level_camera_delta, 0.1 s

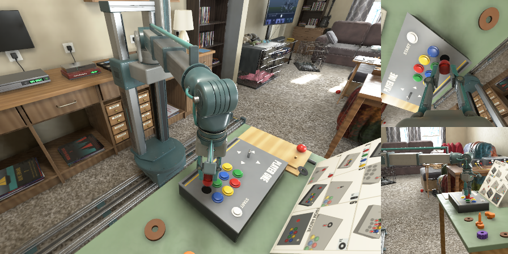R 50 388 339, 0 100 0, -100 0 8, 24. Base. Camera 513, 0 57 82, 100 -1 0

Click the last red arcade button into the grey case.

R499512499500500500488 B500500500
